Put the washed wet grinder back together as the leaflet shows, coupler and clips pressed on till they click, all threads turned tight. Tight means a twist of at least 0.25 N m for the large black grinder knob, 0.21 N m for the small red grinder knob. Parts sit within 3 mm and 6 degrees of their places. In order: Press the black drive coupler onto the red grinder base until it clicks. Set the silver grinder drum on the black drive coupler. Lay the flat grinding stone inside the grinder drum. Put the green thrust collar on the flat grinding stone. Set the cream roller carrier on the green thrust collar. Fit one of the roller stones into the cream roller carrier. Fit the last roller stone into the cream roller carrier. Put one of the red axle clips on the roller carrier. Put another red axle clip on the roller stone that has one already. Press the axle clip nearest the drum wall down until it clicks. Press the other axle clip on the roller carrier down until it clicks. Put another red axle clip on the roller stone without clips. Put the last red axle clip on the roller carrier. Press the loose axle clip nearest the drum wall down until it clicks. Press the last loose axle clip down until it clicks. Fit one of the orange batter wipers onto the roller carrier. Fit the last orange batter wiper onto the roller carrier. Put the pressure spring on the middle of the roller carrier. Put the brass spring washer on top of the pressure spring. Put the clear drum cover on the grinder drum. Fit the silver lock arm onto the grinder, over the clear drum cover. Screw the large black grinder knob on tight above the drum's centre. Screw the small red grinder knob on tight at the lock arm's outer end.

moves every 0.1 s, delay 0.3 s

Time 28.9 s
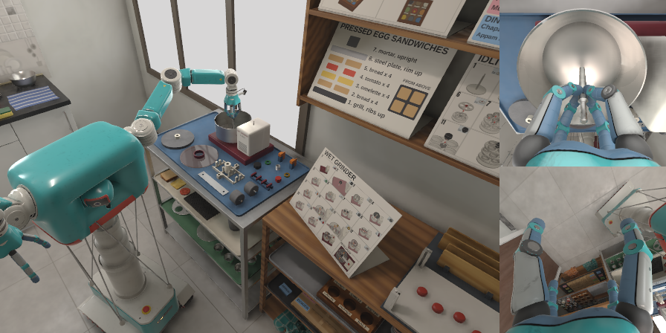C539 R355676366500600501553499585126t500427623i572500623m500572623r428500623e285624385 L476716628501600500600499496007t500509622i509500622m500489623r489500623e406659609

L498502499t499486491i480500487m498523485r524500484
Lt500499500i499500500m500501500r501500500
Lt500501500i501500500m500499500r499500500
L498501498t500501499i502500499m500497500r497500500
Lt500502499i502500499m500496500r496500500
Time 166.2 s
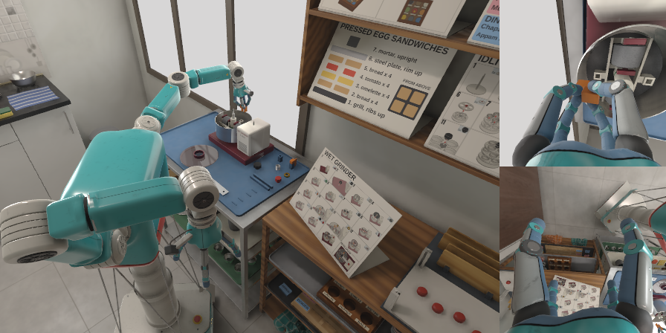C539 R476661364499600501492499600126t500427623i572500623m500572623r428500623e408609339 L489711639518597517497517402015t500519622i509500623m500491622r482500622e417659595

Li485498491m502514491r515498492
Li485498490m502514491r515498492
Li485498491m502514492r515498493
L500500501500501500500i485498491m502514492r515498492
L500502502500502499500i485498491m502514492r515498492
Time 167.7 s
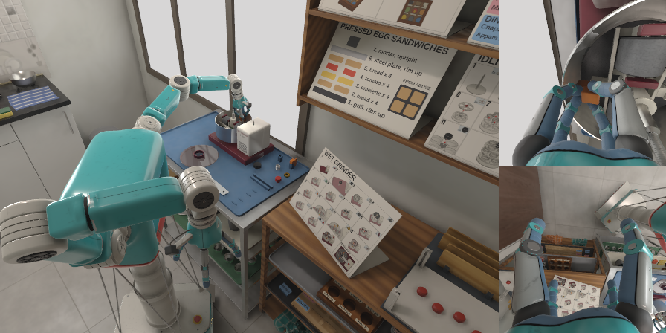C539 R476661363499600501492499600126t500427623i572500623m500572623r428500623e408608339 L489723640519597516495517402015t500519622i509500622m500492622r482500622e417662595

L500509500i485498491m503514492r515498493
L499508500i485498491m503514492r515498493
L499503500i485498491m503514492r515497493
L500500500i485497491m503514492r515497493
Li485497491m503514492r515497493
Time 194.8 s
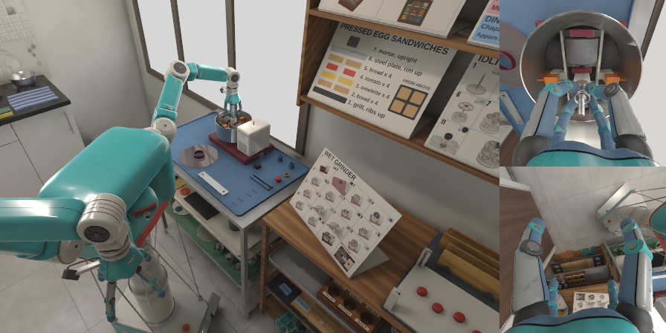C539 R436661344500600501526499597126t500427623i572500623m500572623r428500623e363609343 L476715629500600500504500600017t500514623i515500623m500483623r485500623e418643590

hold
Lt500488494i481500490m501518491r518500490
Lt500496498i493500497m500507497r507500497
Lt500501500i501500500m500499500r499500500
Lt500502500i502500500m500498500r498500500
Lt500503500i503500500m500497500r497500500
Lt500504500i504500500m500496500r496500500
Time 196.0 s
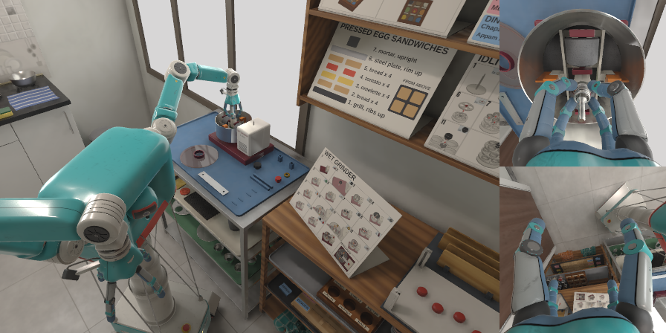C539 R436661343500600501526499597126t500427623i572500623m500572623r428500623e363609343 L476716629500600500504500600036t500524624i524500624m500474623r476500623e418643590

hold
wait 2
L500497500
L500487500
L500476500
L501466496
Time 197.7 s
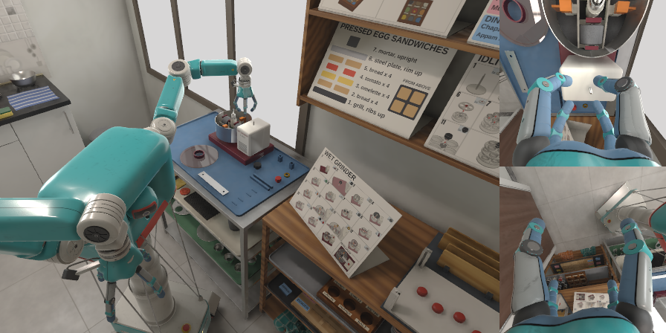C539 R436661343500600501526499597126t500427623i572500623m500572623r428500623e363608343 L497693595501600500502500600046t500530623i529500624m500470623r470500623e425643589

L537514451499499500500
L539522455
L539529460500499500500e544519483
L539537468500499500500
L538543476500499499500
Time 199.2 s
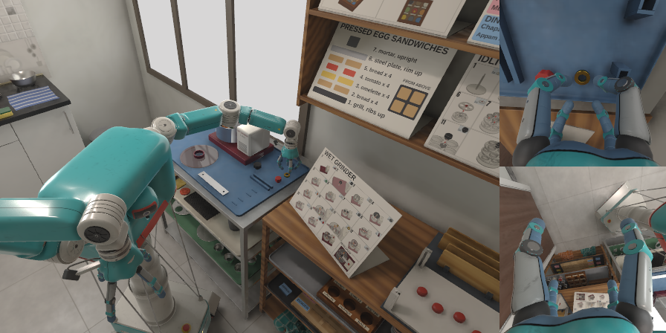C539 R436661343500600501526499597126t500427623i572500623m500572623r428500623e363608343 L546746552500600499496501600046t500530623i529500624m500470623r470500623e476677564

L500499500
hold
L498503501
L496511502
L495516502501500501500
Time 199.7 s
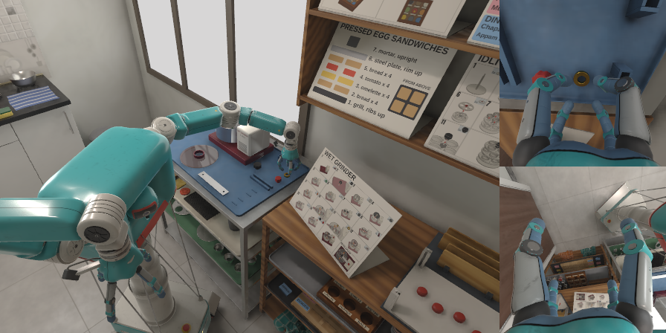C539 R436661343500600501526499597126t500427623i572500623m500572623r428500623e363608343 L546747552501600500496500600046t500530623i529500624m500470623r470500623e476678563

L497516501
L499513500
L500509500
L500506500
hold
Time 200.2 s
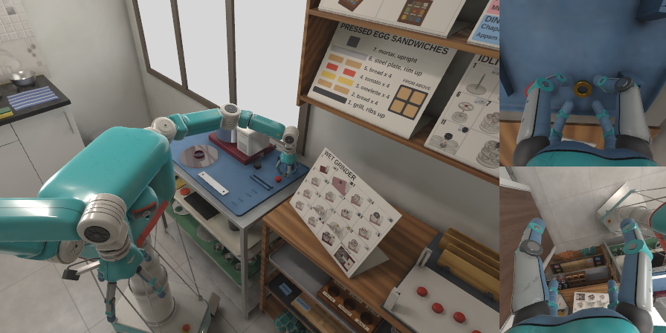C539 R436661343500600501526499597126t500427623i572500623m500572623r428500623e363608343 L545754553499600500496499600046t500530623i529500624m500470623r470500623e476681563

hold
Li501500500
hold
L499501500t500495500i495500500m500505500r505500500
hold
Lt500494500
Lt500494500i494500500m500505500r505500500
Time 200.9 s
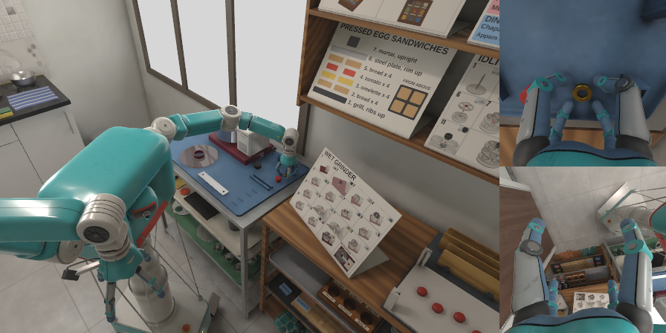C539 R436661343500600501526499597126t500427623i572500623m500572623r428500623e363608343 L545756553500600501496499600046t500530623i529500623m500470623r470500623e476682562

Lt500494500m500505500r505500500
Lt500494500i494500500m500505500r505500500
L501501500t500494499i493500499m500505500r505500500
Lt500494499m500505500r505500500
Lt500499500i492500499m500500499r501500500
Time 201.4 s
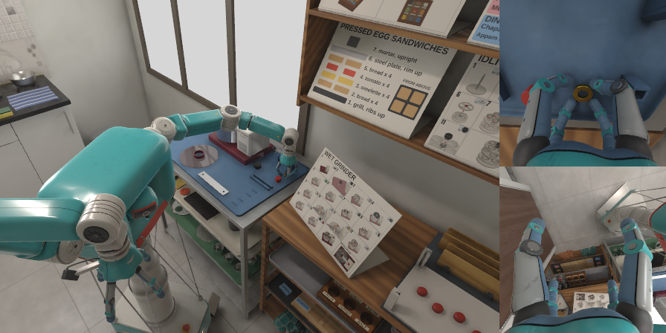C539 R436661343500600501526499597126t500427623i572500623m500572623r428500623e363608343 L545755553499600501496499600032t500522624i527500624m500477623r477500623e476682562

Lm500500499
Li494500500
Lt500497499i498500499m500504499r503500499
Lt500493497i492500496m500510496r509500496
Lt500489495i487500494m500515494r515500493
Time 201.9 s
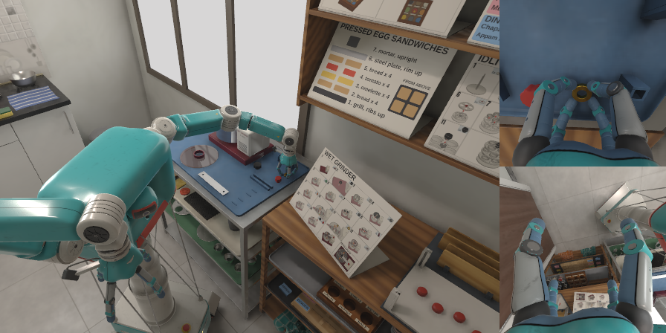C539 R436661343500600501526499597126t500427623i572500623m500572623r428500623e363608343 L545755553499600501496499600027t500518624i521500623m500478623r480500623e476682562

L499494499t500489495i486500493m500516493r516500493
L499482499r515500493
L496465502
L488449505
L479442508499501499500
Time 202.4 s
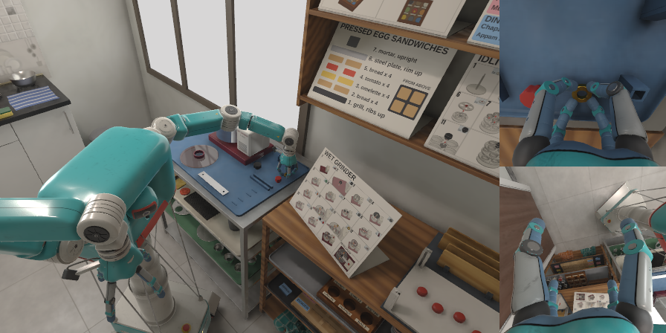C539 R436661343500600501526499597126t500427623i572500623m500572623r428500623e363608343 L545754553499600501496499600023t500517623i519500622m500480623r482500623e476681563

L472443511
L466448514500501500500
L461452517500501501500
L458456523500501501500
L458461531500502501500
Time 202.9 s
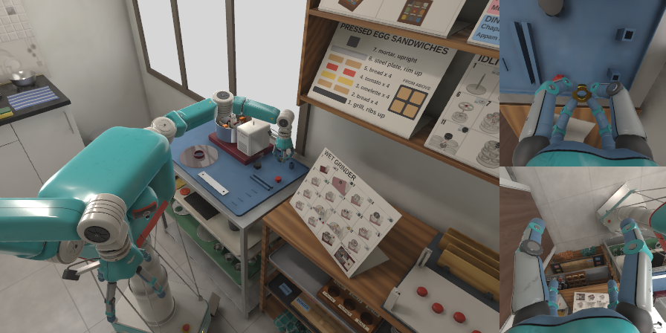C539 R436661343500600501526499597126t500427623i572500623m500572623r428500623e363608343 L535728557501600500497500600023t500517623i519500622m500480623r482500623e464665577

L459467537
L461473542499501500500
L462477546499501500500
L464481549
L465484551500501500500
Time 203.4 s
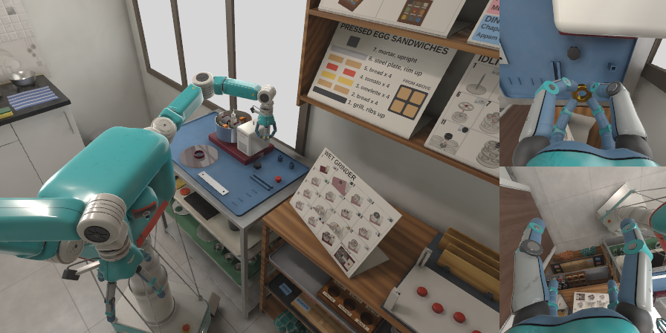C539 R436661343500600501526499597126t500427623i572500623m500572623r428500623e363608343 L516708570501600501499499600023t500517623i519500622m500480623r482500623e445653586

L466486553e468487501
L467487553500501501500e472492500
L467489554e478494500
L466492554500501500500
L466497554500502500500
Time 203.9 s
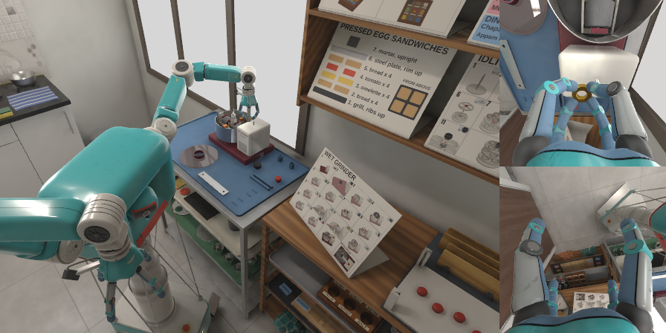C539 R436661343500600501526499597126t500427623i572500623m500572623r428500623e363608343 L496699596501600500501500600023t500517623i519500622m500480623r482500623e424642589

L471505546501502500500
L480515533
L489516519
L495508507
L499501501
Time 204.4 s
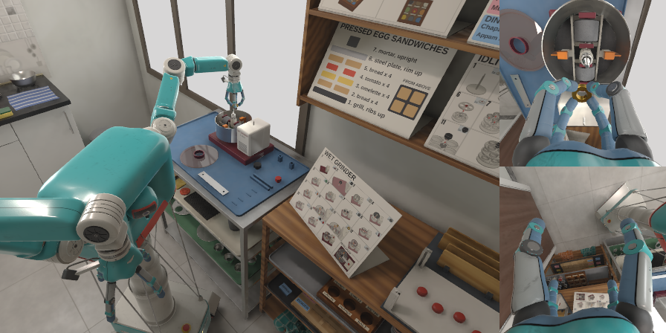C539 R436661343500600501526499597126t500427623i572500623m500572623r428500623e363608343 L478697624500600499504501600023t500517623i519500622m500480623r482500623e415639589

hold
hold
L501502500500501500500
L502505501
L501514501
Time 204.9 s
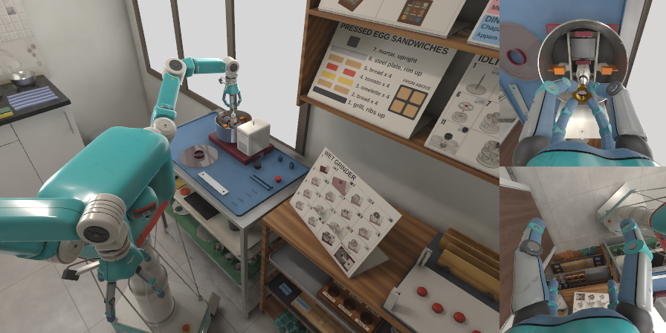C539 R436661343500600501526499597126t500427623i572500623m500572623r428500623e363608343 L475701629500600500504500600023t500517623i519500622m500480623r482500623e415640589

L500521500
L500519499
L500512500
L500508500
L500506500
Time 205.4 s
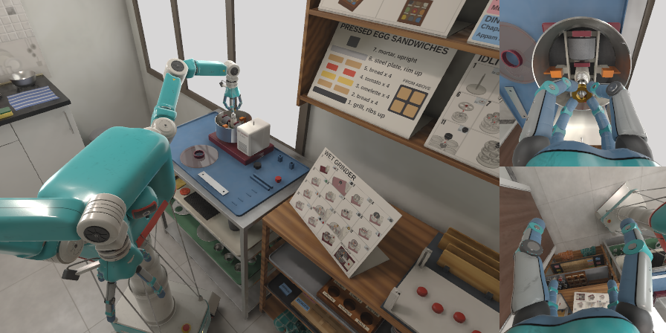C539 R436661343500600501526499597126t500427623i572500623m500572623r428500623e363608343 L476707629500600500505500600023t500517623i519500622m500480623r482500623e417641589

hold
hold
Lt500492496i490500496m499512495r511500495
Lt500497499i497500499m500504499r504500499
Lt500501500i501500500m500499500r499500500
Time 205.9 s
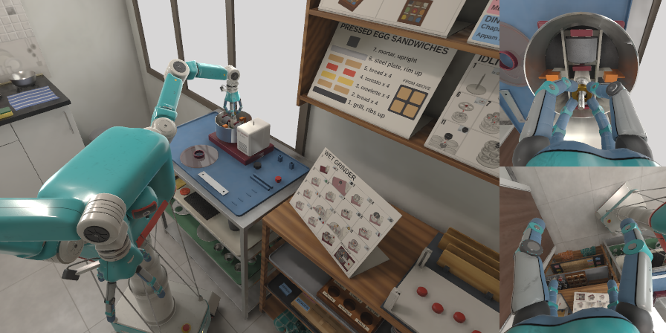C539 R436661343500600501526499597126t500427623i572500623m500572623r428500623e363608343 L476712629500600500505500600024t500517623i519500622m500480623r482500623e418641589

Lt500502500i502500500m500498500r498500500
Lt500503500i503500500m500497500r497500500
Lt500504500i504500500m500496500r496500500
L500500500t500508500i507500500m500493500r493500500
Lt500507500i505500500m500496500
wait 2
Lt500501500
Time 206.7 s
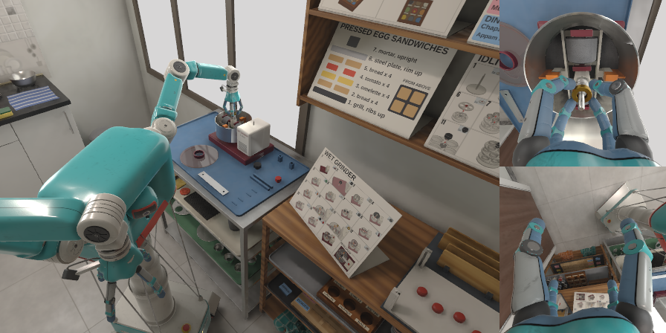C539 R436661343500600501526499597126t500427623i572500623m500572623r428500623e363608343 L476712629500600500505500600037t500524623i525500623m500474623r476500623e418641589

hold
L499497500
L499489500
L499480500
L500473500
L500471500e496500500
L500478500
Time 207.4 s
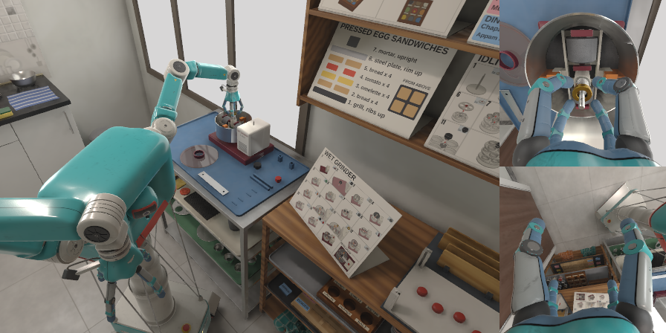C539 R436661343500600501526499597126t500427623i572500623m500572623r428500623e363608343 L476711629500600500505500600042t500528623i527500623m500473623r473500623e418641589

L499486501
L499493501
hold
hold
B500500501
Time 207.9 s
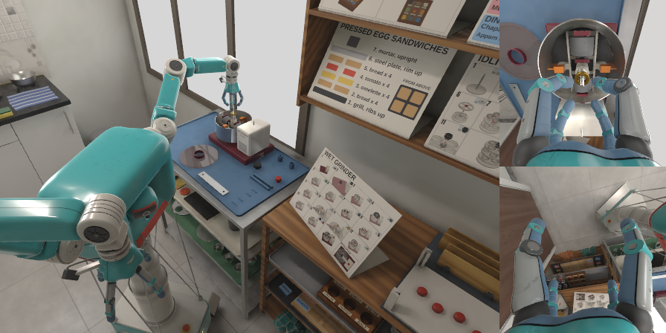C539 R436661343500600501526499597126t500427623i572500623m500572623r428500623e363608343 L476699629500600500505500600042t500528623i527500623m500473623r473500623e416640589

B499500509
B498500525
R499499501 L497498501 B496500543
B495501557
L498499501 B494502565
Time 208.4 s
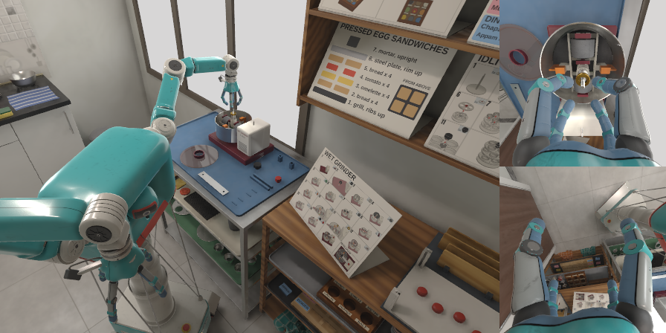C539 R439661345500600501523499597126t500427623i572500623m500572623r428500623e366608342 L471699631500600500502500600042t500528623i527500623m500473623r473500623e412640590

R501499500 B494503569
B495504566
B496505557
B497506543
L501499500 B498506525
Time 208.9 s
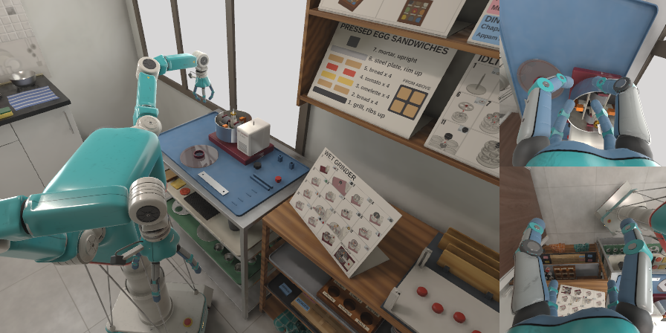C539 R457661358500600501502499600126t500427623i572500623m500572623r428500623e387608340 L428699645500600500481500598042t500528623i527500623m500473623r473500623e379640592

L502499500
R499499499 L503499499
hold
hold
L499499500
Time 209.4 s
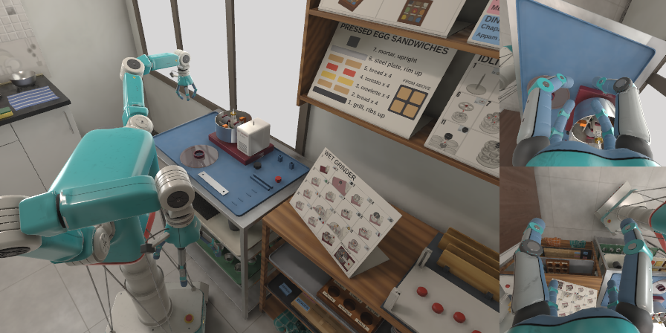C539 R464661364499600501494499600126t500427623i572500623m500572623r428500623e395608341 L413699648500600500473500596042t500528623i527500623m500473623r473500623e368640591

hold
hold
hold
R499500500 L500500500 B500500500
R500506500e501507499 L500506500e505498497
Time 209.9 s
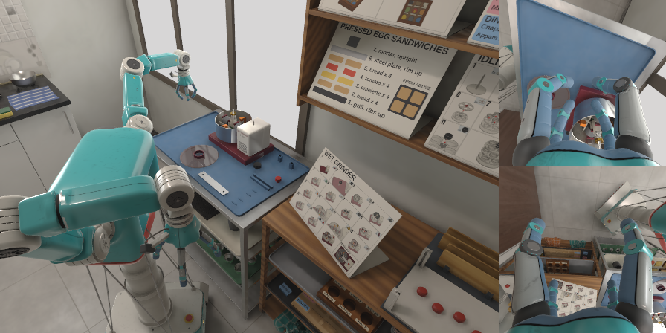C539 R464661364499600501494499600126t500427623i572500623m500572623r428500623e395608340 L413699648500600500473500596042t500528623i527500623m500473623r473500623e368640591

R501514500e501516499 L500515500e510501495
R500521499e501522500 L500521500e512506494
R500524500e501523500 L500523500e512509494
R500524500e501522499 L500523500e512510495
R499519500e500521499 L500519500e511510495
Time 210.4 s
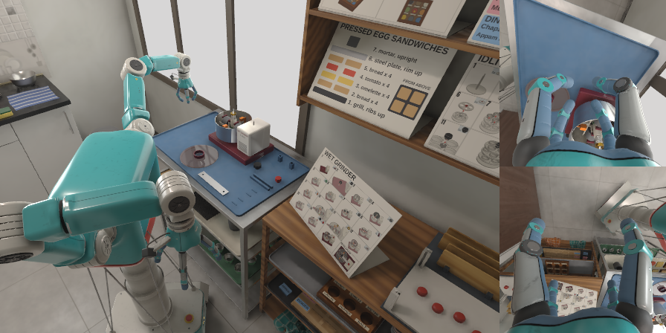C539 R464667364499600501494499600126t500427623i572500623m500572623r428500623e395614340 L413705648500600500473500596042t500528623i527500623m500473623r473500623e372641589

R499511500e499518500 L499511500e510508494
Le507502496
R499499500
hold
hold
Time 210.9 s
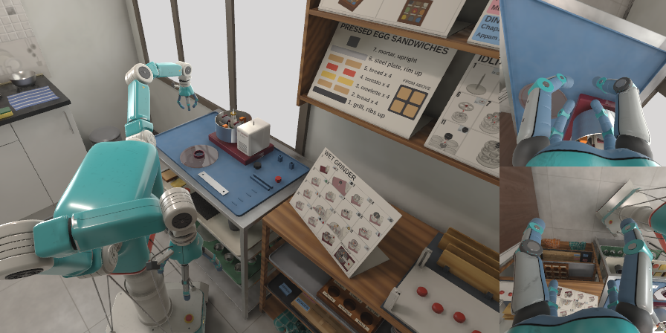C539 R464676364499600501494499600126t500427623i572500623m500572623r428500623e395624340 L413714647500600500474500596042t500528623i527500623m500473623r473500623e377645586

hold
L504504486500502500500t500507500i507500500m500493500r493500500
L509510470500505500500t500515500i516500500m500485500r485500500
L513515458500507500500t500514500i515500500m500485500r485500500
L515521451500507500500t500509500
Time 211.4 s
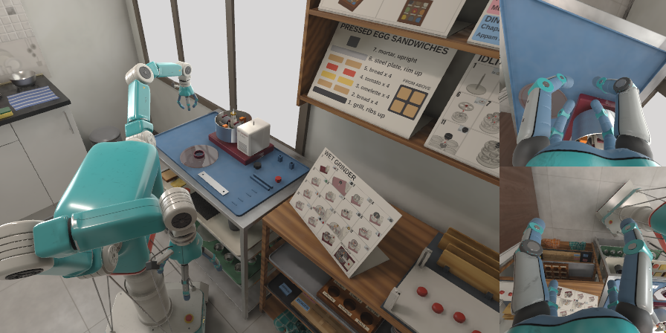C539 R464676364500600501494499600126t500427623i572500623m500572623r428500623e395623340 L414714646500600500475500597045t500529623i528500623m500471623r471500623e376644586

L516524448500507500500i505500500
L516525448500508500500
L516525448500508500500
L516525448499508500500
L516526449499507500500
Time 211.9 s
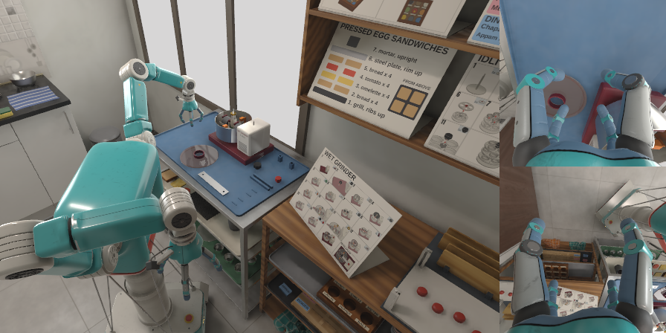C539 R464676364500600501494499600126t500427623i572500623m500572623r428500623e395623340 L422726620500600501488499599073t500543623i543500623m500457623r457500623e375636579

L515526451500507500500
L512523459500506500500
L509518470499505499500e510508508
L505510484499503499500
hold
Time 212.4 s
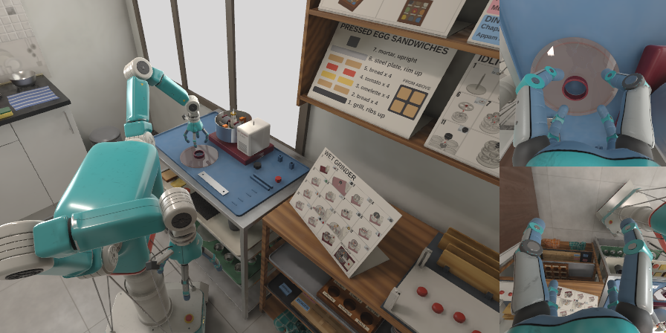C539 R464676364500600501494499600126t500427623i572500623m500572623r428500623e395623340 L430740594500600501502499600073t500543623i543500623m500457623r457500623e382635579

hold
hold
L499512501500500501500
L498523501
L499522501
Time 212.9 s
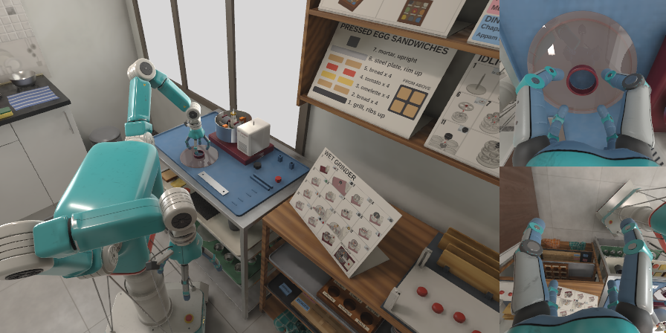C539 R464676364500600501494499600126t500427623i572500623m500572623r428500623e395623340 L432743590501600500504500600073t500543623i543500623m500457623r457500623e383637580

L499514500
L499507500
hold
L500499500
hold
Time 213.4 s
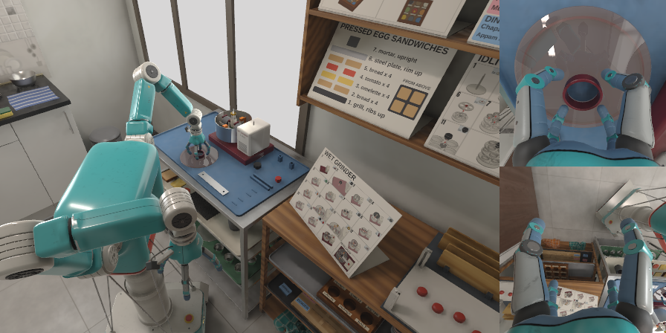C539 R464676364500600501494499600126t500427623i572500623m500572623r428500623e395623340 L431752590500600500504500600073t500543623i543500623m500457623r457500623e386642585

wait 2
Lt500495500i495500500m500505500r505500500
hold
Lt500495500i495500500m500505500r505500500
Lt500495500i495500500m500505500r505500500
Lt500494500i495500500m500505500r505500500
Lt500494500i495500500m500505500r505500500
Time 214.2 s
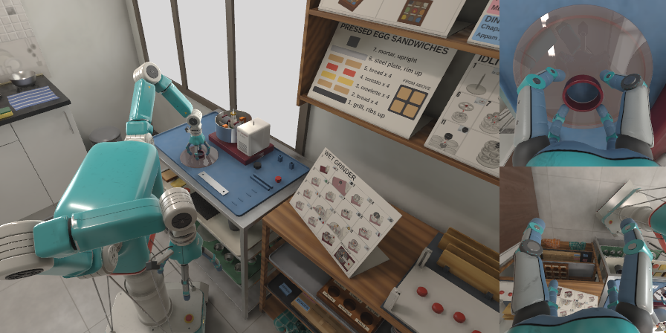C539 R464676364499600501494499600126t500427623i572500623m500572623r428500623e395623340 L431752590500600500504500600064t500539623i539500623m500461623r461500623e386642585

Lt500494500i495500500m500505500r505500500
Lt500499500i495500500m500501500r500500499
Lt500498499i499500500m500501499r501500499
Lt500487496i485500496m500517495r517500495
Lt500476490i471500487m500532486r532500487
Lt500470485i462500479m500541478r540500479
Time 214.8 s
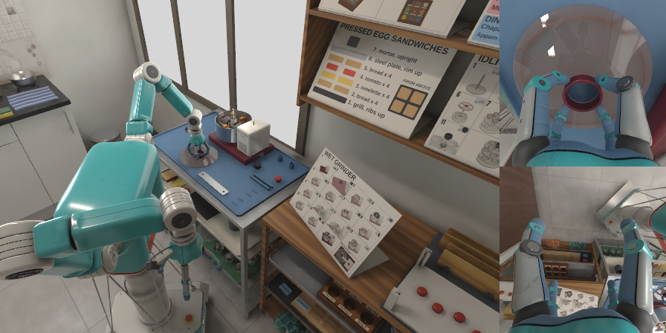C539 R464676364500600501494499600126t500427623i572500623m500572623r428500623e395623340 L431752590500600500504500600056t500533624i533500623m500464624r464500623e386642585

L500492500
L500480500t500472486
L501464501t500473487i465500481r540500479
L502448502
L504439503e468485482
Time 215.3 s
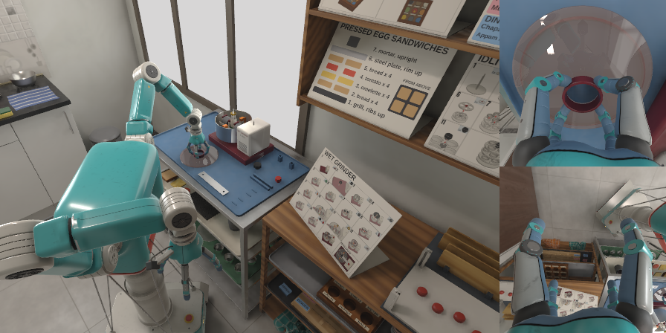C539 R464676364499600501494499600126t500427623i572500623m500572623r428500623e395623340 L431750590500600500504500600051t500530622i530500622m500466623r466500622e386642585

L506437505500501500500e462501494
L509437508e467513505
L512439512e482514509
L518442516e498517515
L524446521e513517519
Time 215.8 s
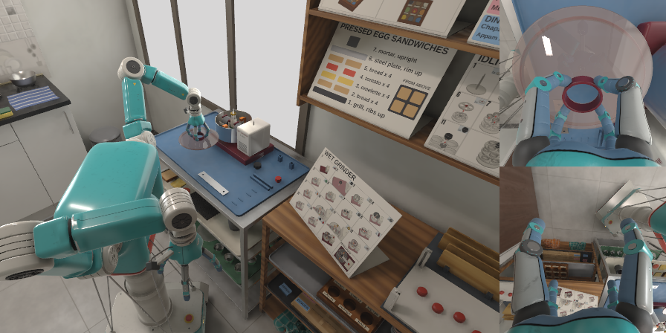C539 R464676364499600501494499600126t500427623i572500623m500572623r428500623e395624340 L434718593500600500505500600051t500530622i531500622m500466623r466500622e370636577

L528454524e525518521
L530466526
L531475525
L524484520i464499481m499541478r539499479
L514492514i464499481m499541478r539499479
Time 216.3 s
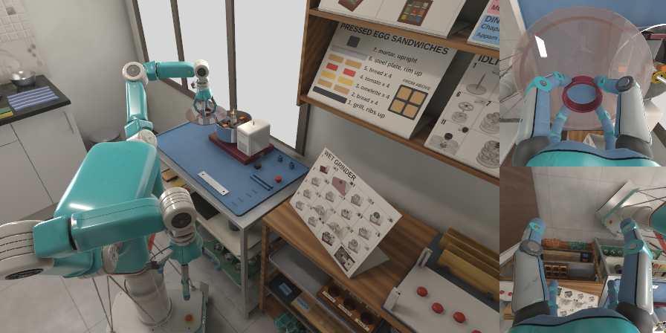C539 R464676364500600501494499600126t500427623i572500623m500572623r428500623e395623340 L447692604500600500505500600051t500530622i531500622m500466623r466500622e377646587

L510495510i464499481m499541478r540499479
L510496509i465499481m498541478r540499479e523531511
L511498509i465498481m498541478r540498479e516513503
L511496508i465498481m498541478r540498479e513501499
L510495508i465498481m498541478r540498479e512499498
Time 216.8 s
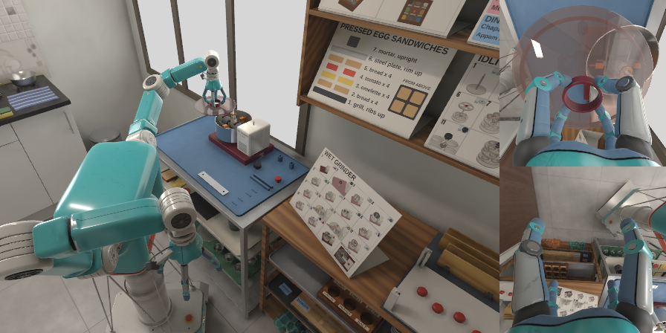C539 R464676364500600501494499600126t500427623i572500623m500572623r428500623e395623340 L456688612500600500504500600051t500530622i530500622m500466623r466500622e390662596

L510496509i465498481m498541478r540498479e513499498
L512498511i465498481m498541478r540498479e514500497
L523507519i465498481m498541478r540498479
L534519528i465498481m498541478r540498479
L532537526i465498481m498541478r540498479
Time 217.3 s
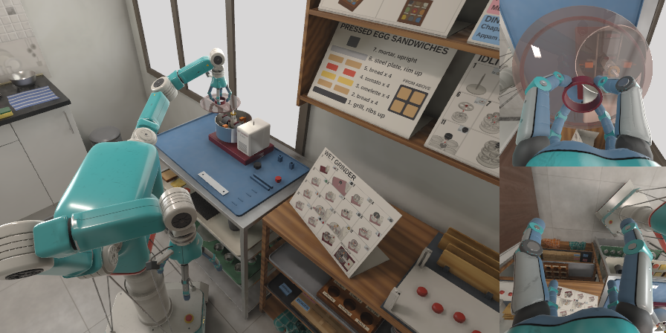C539 R464676364500600501494499600126t500427623i572500623m500572623r428500623e395623340 L462687617500600500504500600051t500530622i530500622m500466623r466500622e399665596

L523549519i465498481m498541478r540498479
L511548511501500499500i464498481m498541478r540498479
L504539505i464498481m497541478r540498479
L500522502i465497481m497541478r540498479
Li465497481m497541478r540497479
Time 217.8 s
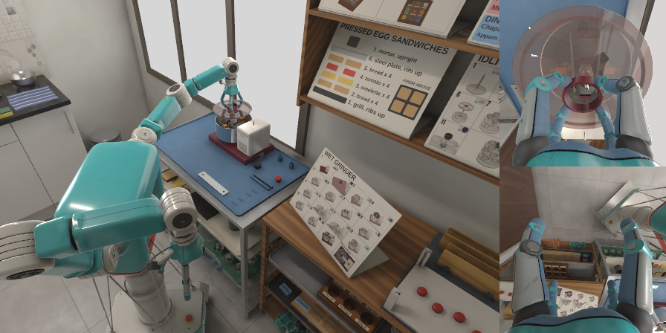C539 R464676364499600501494499600126t500427623i572500623m500572623r428500623e395624340 L475705628499600500504500600051t500530622i530500622m500466623r466500622e415671594

Li465497481m497541478r540497479
Li465497481m497541478r540497479
Li465497481m497541478r540497479
L499501499i465497481m497541478r540497479
L499503499499500499500i465497481m497541478r540497479
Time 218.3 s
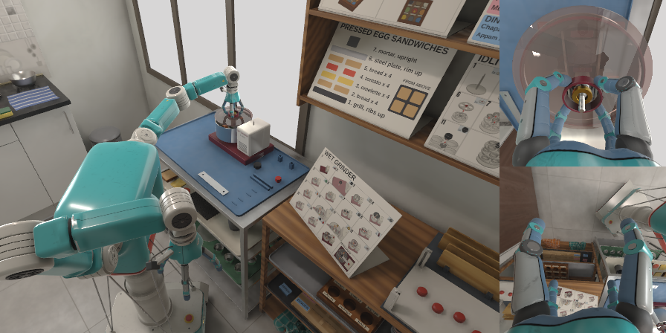C539 R464676364499600501494499600126t500427623i572500623m500572623r428500623e395624340 L476713629500600500505500600051t500530622i530500622m500466623r466500622e414675595

L499505500i465497481m497541478r540497479
L499506500t500474488i465497481m497541478r540497479
L500507500i465497481m497541477r540497478
L499507500i465497481m497541477r540497478
L499504500i465497481m497541477r540497478
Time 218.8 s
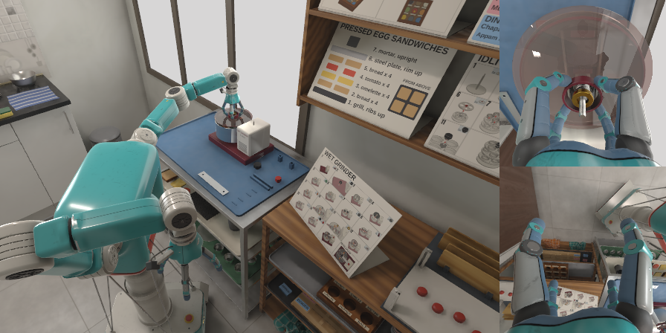C539 R464676364499600501494499600126t500427623i572500623m500572623r428500623e395624340 L476716629501600499505501600051t500530622i530500622m500466623r466500622e413676596

Li465497481m497541477r540497478
Li465497481m497541478r540497478
Li465497481m497541478r540497478
Lt500479491i471498486m498535484r534498484
Lt500491497i488499496m499515496r514499496
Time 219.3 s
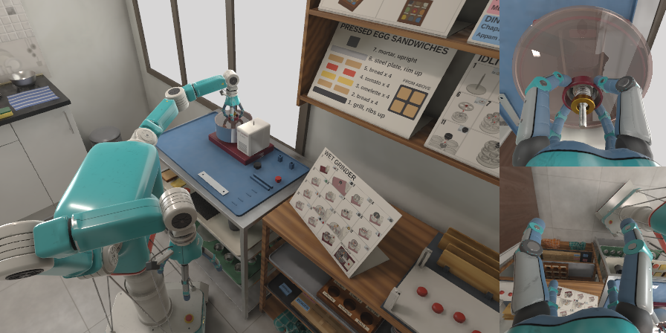C539 R464676364499600501494499600126t500427623i572500623m500572623r428500623e395624340 L476718629501600499505501600051t500530622i530500622m500466623r466500622e412677596

Lt500501500i501500500m500499500r499500500
L500500500t500502500i502500500m500498500r498500500
Lt500503500i502500500m500497500r498500500
Lt500503500i503500500m500497500r497500500
Lt500508500i508500500m500493500r493500500
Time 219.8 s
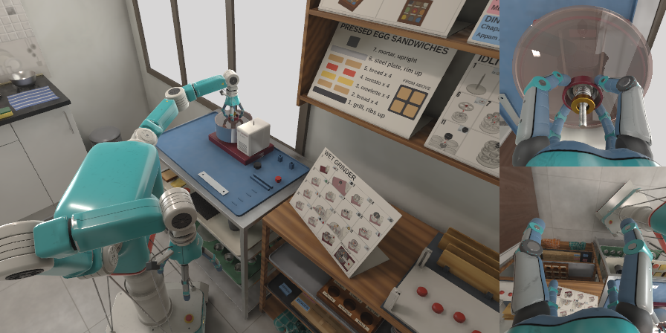C539 R464676364499600501494499600126t500427623i572500623m500572623r428500623e395624340 L476718629501600499505501600054t500532623i532500622m500464623r464500623e412677596

Lm500495500r495500500
Li508500501m500498500
Li506500501
Li505500501
L499499500i505500501
